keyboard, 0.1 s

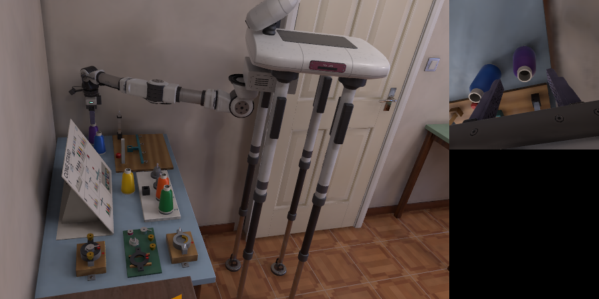R -547 865 1726, 1 100 0, -28 0 96, 68. Base. Camera 998, 5 49 87, 99 -11 0

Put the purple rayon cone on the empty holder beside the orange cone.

> f12
